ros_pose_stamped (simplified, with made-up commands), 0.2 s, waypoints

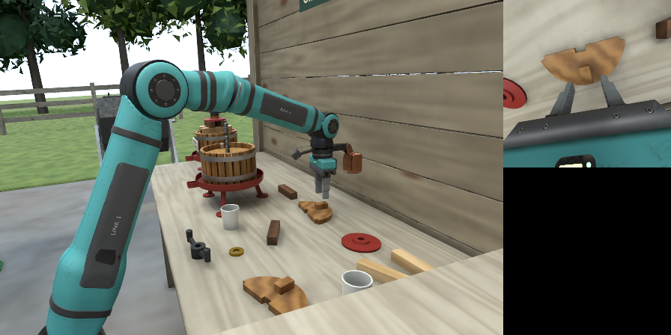R 843 -41 72, 0 0 -100, 47 88 0, 48. Camera 2 -717 457, 61 75 -26, 77 -64 -5
pose: {position: {x: 0.8431, y: -0.0411, z: 0.0722}, orientation: {x: -0.244, y: -0.970, z: 0.001, w: 0.001}}
gripper: {position: 0.0482}

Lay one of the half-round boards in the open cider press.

pose: {position: {x: 0.8418, y: -0.0426, z: 0.0422}, orientation: {x: -0.249, y: -0.969, z: 0.001, w: -0.002}}
